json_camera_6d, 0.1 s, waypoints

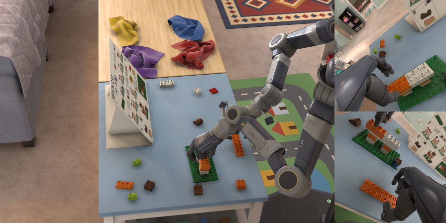R 285 110 1893, 1 75 66, -100 6 -5, 29, tips 16 16 109, 16 78 111, 6 44 74, -10 40 66, -21 39 60. L 131 167 1744, 1 75 67, 99 -10 10, 44, tips 15 -17 124, 23 -75 126, 6 -76 125, -10 -40 60, -21 -39 54. Base. Camera 2138, -1 -75 -66
{"right": {"position": [0.285, 0.110, 1.893], "rotation": [0.079, 0.658, -0.749, -0.997, 0.063, -0.050], "gripper": 0.029, "thumb": [0.016, 0.016, 0.109], "index": [0.016, 0.078, 0.111], "middle": [0.006, 0.044, 0.074], "ring": [-0.010, 0.040, 0.066], "little": [-0.021, 0.039, 0.060]}, "left": {"position": [0.131, 0.167, 1.744], "rotation": [-0.139, -0.659, 0.739, 0.990, -0.101, 0.097], "gripper": 0.044, "thumb": [0.015, -0.017, 0.124], "index": [0.023, -0.075, 0.126], "middle": [0.006, -0.076, 0.125], "ring": [-0.010, -0.040, 0.060], "little": [-0.021, -0.039, 0.054]}, "base": [0.000, 0.000, 0.000]}

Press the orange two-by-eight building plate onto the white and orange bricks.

{"right": {"position": [0.285, 0.110, 1.893], "rotation": [0.078, 0.663, -0.744, -0.997, 0.060, -0.051], "gripper": 0.027, "thumb": [0.015, 0.019, 0.108], "index": [0.016, 0.073, 0.108], "middle": [0.006, 0.044, 0.073], "ring": [-0.010, 0.041, 0.066], "little": [-0.021, 0.039, 0.059]}, "left": {"position": [0.091, 0.167, 1.730], "rotation": [-0.051, -0.661, 0.749, 0.999, -0.044, 0.030], "gripper": 0.044, "thumb": [0.015, -0.017, 0.124], "index": [0.023, -0.076, 0.125], "middle": [0.006, -0.076, 0.125], "ring": [-0.010, -0.040, 0.062], "little": [-0.021, -0.039, 0.056]}, "base": [0.000, 0.000, -0.001]}
